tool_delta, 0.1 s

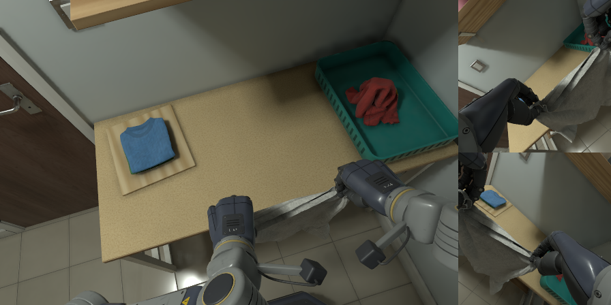R 180 550 182, -6 99 13, -41 -14 90, 0, tips 10 54 118, 18 49 122, 2 61 127, -12 51 121, -27 52 110. L -21 550 130, -1 99 14, 8 14 -99, 0, tips 17 -43 122, 22 -57 126, 4 -55 125, -12 -51 122, -28 -53 110. Base. Camera 1687, -8 88 46, 100 9 0

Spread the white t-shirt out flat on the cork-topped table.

R500499504t510518489i501489495m503485493r500499500l500500500 L500501504500500500500t500486494i498512495m500504498r500500500l500500500 B500500500
